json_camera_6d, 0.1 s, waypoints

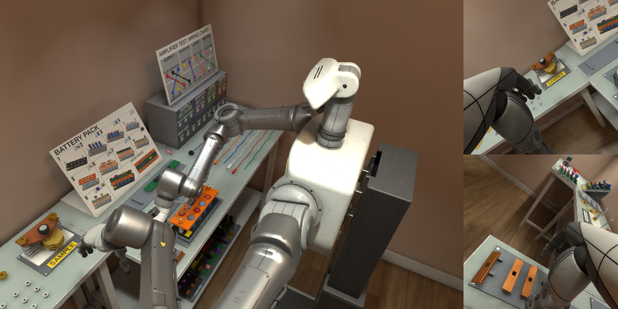R -253 309 1149, -6 79 60, -51 50 -71, 44, tips 12 9 134, 16 93 136, 7 47 80, -11 44 71. L -316 265 873, -6 78 62, 89 33 -33, 104, tips 9 10 133, 25 -112 135, 7 -113 135, -11 -113 131. Base. Camera 1013, 5 -78 -62
{"right": {"position": [-0.253, 0.309, 1.149], "rotation": [0.859, 0.351, -0.372, -0.508, 0.495, -0.705], "gripper": 0.044, "thumb": [0.012, 0.009, 0.134], "index": [0.016, 0.093, 0.136], "middle": [0.007, 0.047, 0.080], "ring": [-0.011, 0.044, 0.071]}, "left": {"position": [-0.316, 0.265, 0.873], "rotation": [0.460, -0.530, 0.712, 0.886, 0.325, -0.330], "gripper": 0.104, "thumb": [0.009, 0.010, 0.133], "index": [0.025, -0.112, 0.135], "middle": [0.007, -0.113, 0.135], "ring": [-0.011, -0.113, 0.131]}, "base": [0.000, 0.000, 0.000]}

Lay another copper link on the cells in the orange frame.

{"right": {"position": [-0.254, 0.323, 1.160], "rotation": [0.859, 0.344, -0.379, -0.509, 0.498, -0.702], "gripper": 0.044, "thumb": [0.012, 0.009, 0.134], "index": [0.016, 0.093, 0.136], "middle": [0.007, 0.047, 0.079], "ring": [-0.011, 0.044, 0.070]}, "left": {"position": [-0.316, 0.266, 0.873], "rotation": [0.458, -0.531, 0.713, 0.887, 0.322, -0.331], "gripper": 0.104, "thumb": [0.009, 0.010, 0.133], "index": [0.025, -0.112, 0.135], "middle": [0.007, -0.113, 0.135], "ring": [-0.011, -0.113, 0.131]}, "base": [0.000, 0.001, 0.000]}
